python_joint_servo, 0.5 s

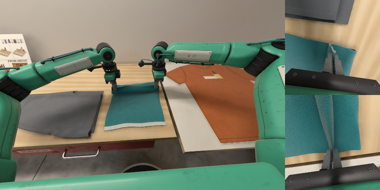R joints 106 32 -102 99 -77 84 -25, 584 -116 204, -1 0 -100, 100 1 -1, 5. L joints 92 35 -84 100 93 -97 -25, 584 134 205, 0 0 -100, 100 -1 0, 5. Torso joints 444. Base. Camera 136 -5 587, 70 -4 -71, -6 -100 0
right.servo_j([1.852, 0.550, -1.787, 1.726, -1.343, 1.472, -0.442])
right.gripper.move(0.005)
left.servo_j([1.606, 0.603, -1.459, 1.745, 1.618, -1.693, -0.431])
left.gripper.move(0.005)
torso.move(0.444)
base.move(0.000, 0.000, 0.000)

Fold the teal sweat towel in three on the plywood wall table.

right.servo_j([1.883, 0.454, -1.746, 1.445, -1.296, 1.575, -0.615])
left.servo_j([1.687, 0.503, -1.443, 1.473, 1.644, -1.754, -0.595])
torso.move(0.446)
